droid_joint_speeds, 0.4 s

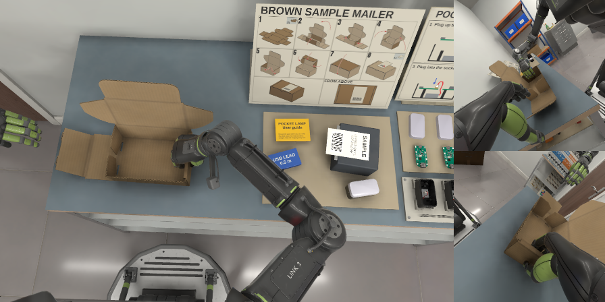R joints 51 43 -62 98 85 -67 -44, 439 -119 36, 1 -5 -100, 5 100 -5, 3, tips 16 42 121, 22 60 125, 4 61 124, -12 61 121, -28 80 109. L joints 57 61 -56 74 132 -86 -87, 455 305 142, -2 -35 -94, 4 93 -35, 83, tips 15 3 125, 21 -94 126, 4 -97 126, -12 -97 122, -28 -98 106. Torso joints 418. Base. Camera 163 -228 1014, 31 1 -95, 2 -100 0

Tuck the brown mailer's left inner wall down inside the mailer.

[0.00, 0.00, 0.00, 0.00, 0.00, 0.00, 0.00, 1.00, 0.000, 0.000, 0.000, 0.000, 0.000, 0.000, 0.000, 0.000, 0.000, 0.000, 0.000, 0.000, 0.000, 0.000, 0.000, -0.23, -0.20, -0.14, -0.45, 0.05, 0.03, -0.53, 0.34, -0.001, -0.030, 0.004, 0.000, 0.015, 0.000, 0.000, 0.008, 0.001, 0.000, 0.010, 0.000, 0.000, 0.010, 0.002, -0.002, 0.000, 0.000, 0.000]
